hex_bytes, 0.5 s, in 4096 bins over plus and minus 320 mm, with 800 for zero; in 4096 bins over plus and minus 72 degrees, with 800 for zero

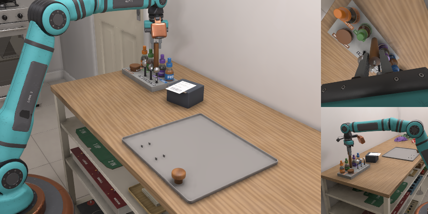R -19 516 1724, 0 100 0, 100 0 8, 24. Base. Camera 680, 0 44 90, 100 0 0

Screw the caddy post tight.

7FB7FE800801800617A50800800800
